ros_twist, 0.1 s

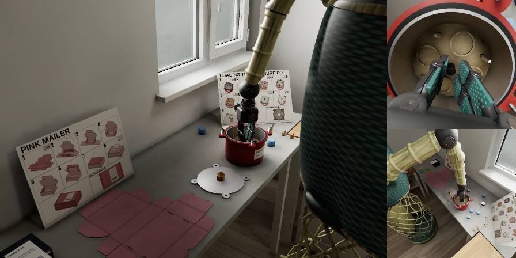R 678 -180 104, 1 0 -100, -31 -95 0, 22. Base. Camera -343 756 810, 76 -49 -44, -54 -84 0

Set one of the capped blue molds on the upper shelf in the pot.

twist: {linear: {x: 0.007, y: -0.001, z: 0.211}, angular: {x: 0.00, y: 0.00, z: 0.00}}
gripper: {position: 0.022}
cmd_vel: {linear: {x: 0.000, y: 0.000}, angular: {z: 0.00}}
